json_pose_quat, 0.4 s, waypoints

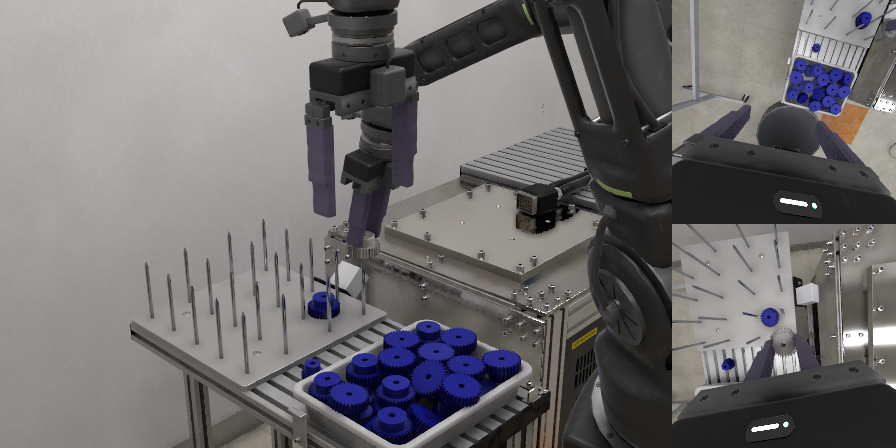R 701 -115 154, 22 3 -98, 13 -99 0, 35. L 436 154 368, 0 0 -100, 0 -100 0, 110. Camera -210 816 714, 67 -64 -39, -70 -72 -2
{"right": {"position": [0.701, -0.115, 0.154], "rotation": [0.006, -0.992, -0.064, -0.110], "gripper": 0.035}, "left": {"position": [0.436, 0.154, 0.368], "rotation": [0.000, -1.000, 0.000, 0.001], "gripper": 0.110}}

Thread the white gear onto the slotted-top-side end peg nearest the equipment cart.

{"right": {"position": [0.702, -0.115, 0.139], "gripper": 0.026}}
